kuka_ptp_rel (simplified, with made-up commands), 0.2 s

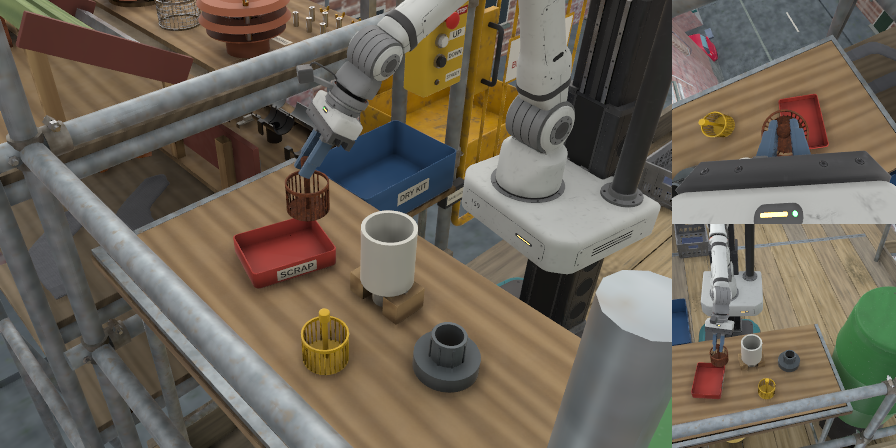R joints -3 9 107 -16 32 -155, 632 2 255, 55 -11 -83, -19 -98 1, 16. Torso joints 407. Camera 1071 851 866, -40 -68 -61, -86 52 -1

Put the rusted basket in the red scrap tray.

PTP_REL {A1 2.66, A2 3.70, A3 0.01, A4 -2.90, A5 -3.31, A6 3.68}
GRIP(0.0)
